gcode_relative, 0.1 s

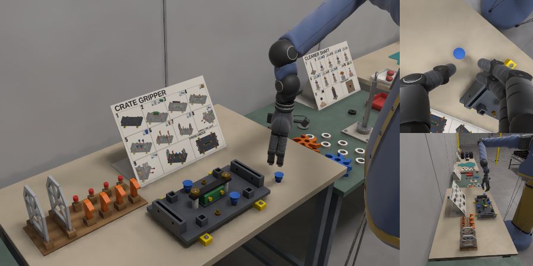R 408 -429 117, 1 3 -100, -1 100 3, 39, tips 0 -31 176, 15 31 178, -15 30 178. Base. Camera 273 826 919, 27 -82 -50, -95 -32 1

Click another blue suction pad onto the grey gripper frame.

G91 G1 X-2.1 Y-4.1 Z-14.2 A0.0 B0.0 C0.0 S39.8
